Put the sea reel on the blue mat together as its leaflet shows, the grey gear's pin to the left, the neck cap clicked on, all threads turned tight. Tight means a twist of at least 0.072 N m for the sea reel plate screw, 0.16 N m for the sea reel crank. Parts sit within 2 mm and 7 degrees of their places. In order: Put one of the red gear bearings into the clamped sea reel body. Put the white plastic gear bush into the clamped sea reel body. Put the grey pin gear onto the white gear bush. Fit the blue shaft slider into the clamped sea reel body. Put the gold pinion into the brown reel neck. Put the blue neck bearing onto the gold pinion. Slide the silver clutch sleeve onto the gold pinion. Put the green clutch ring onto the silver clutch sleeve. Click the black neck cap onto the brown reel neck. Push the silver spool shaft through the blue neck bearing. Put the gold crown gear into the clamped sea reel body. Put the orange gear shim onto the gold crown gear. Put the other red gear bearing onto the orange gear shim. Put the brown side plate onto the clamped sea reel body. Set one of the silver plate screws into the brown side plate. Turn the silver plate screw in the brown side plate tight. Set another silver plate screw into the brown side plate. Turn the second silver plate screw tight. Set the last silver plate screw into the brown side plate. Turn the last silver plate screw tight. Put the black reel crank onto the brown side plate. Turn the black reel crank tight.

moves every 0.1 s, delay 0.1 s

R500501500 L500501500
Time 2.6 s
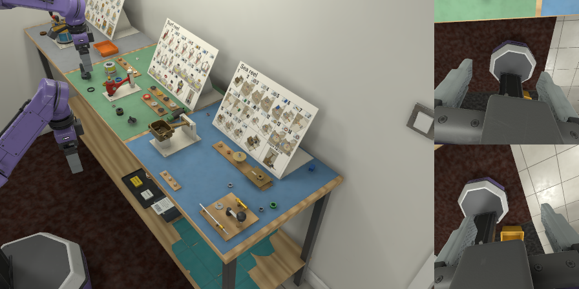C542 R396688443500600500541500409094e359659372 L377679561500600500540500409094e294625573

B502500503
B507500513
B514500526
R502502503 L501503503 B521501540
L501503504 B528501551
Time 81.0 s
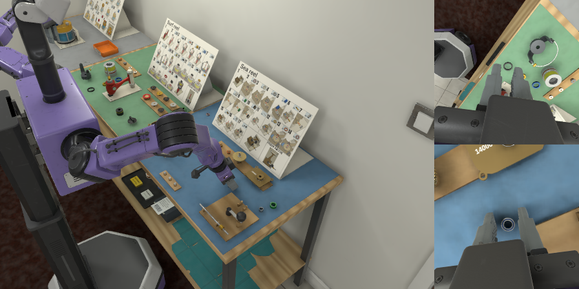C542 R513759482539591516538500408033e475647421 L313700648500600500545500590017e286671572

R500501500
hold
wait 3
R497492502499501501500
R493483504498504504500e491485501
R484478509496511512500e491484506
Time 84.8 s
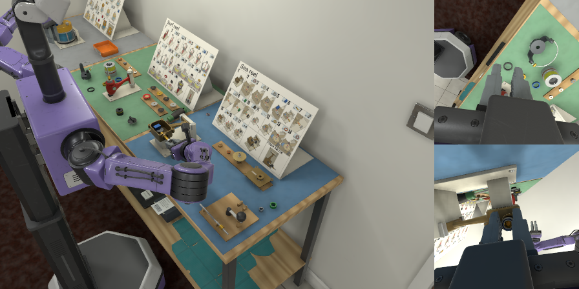C542 R453743521445541572421500439019e481677409 L313700648500600500545500590017e286671572

R494500507
R493500508
R493500508
R495500507
R497500505
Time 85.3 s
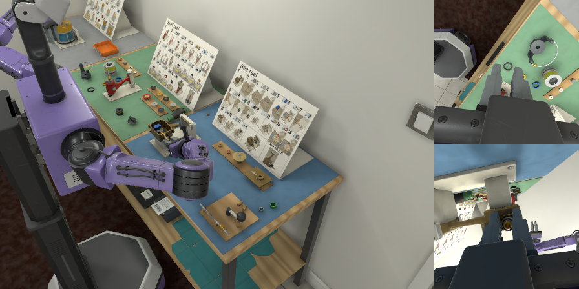C542 R451742523445541572421500439019e482677412 L313700648500600500545500590017e286671572

R498501503
R498501502
R498501502
R499501502
R499501501
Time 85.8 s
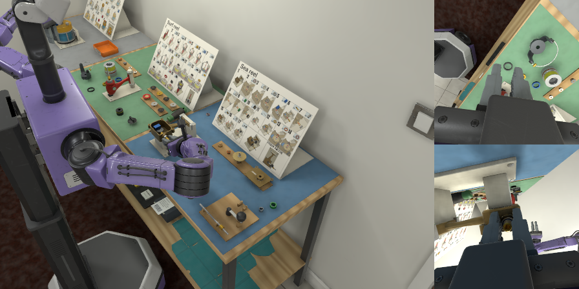C542 R449742525445541572421500439019e482677413 L313700648500600500545500590017e286671572

hold
hold
hold
R500501500500500500510
R500501500500500500507
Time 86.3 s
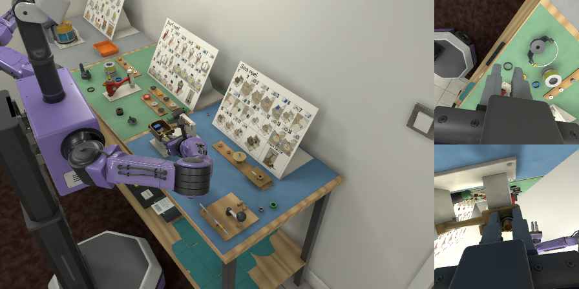C542 R449742525445541572421500439019e482677414 L313700648500600500545500590017e286671572

hold
hold
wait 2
R501502499
R503504496
R504505495
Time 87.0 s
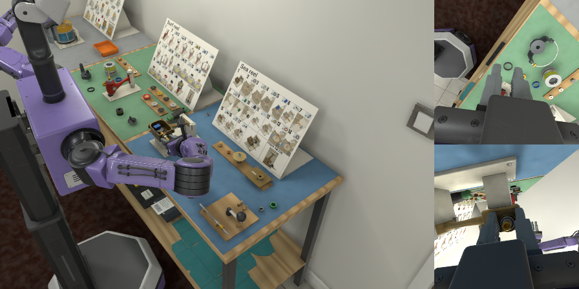C542 R449742525445541572421500439026e482677414 L313700648500600500545500590017e286671572

R503504496
hold
hold
R500501500500499500489
hold
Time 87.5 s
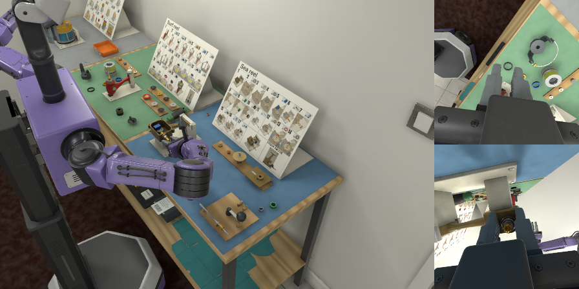C542 R450743524445541572421500439026e482677413 L313700648500600500545500590017e286671572

hold
hold
hold
R499501501
R498501502
R497501503
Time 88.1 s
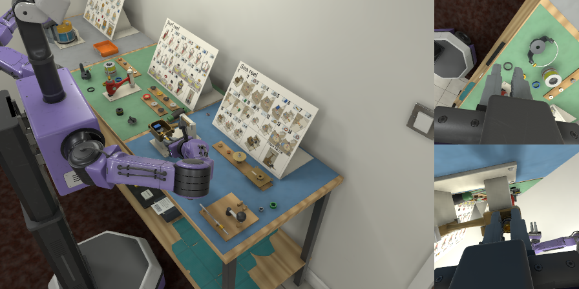C542 R450743524444541572421500439015e482677413 L313700648500600500545500590017e286671572

R497501503
R498501503
hold
hold
hold
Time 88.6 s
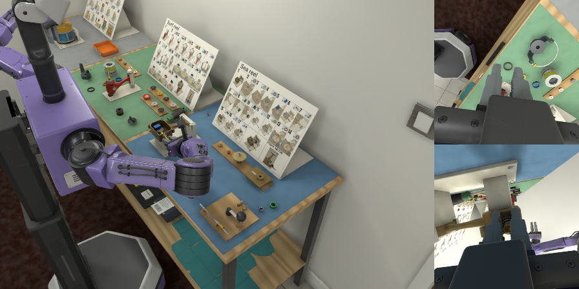C542 R449743525444541572421500439015e483677414 L313700648500600500545500590017e286671572

R505492493
R512482485
R522469473497498498500
R530462464494496495503e482464470
R538462458488491489500e479455474
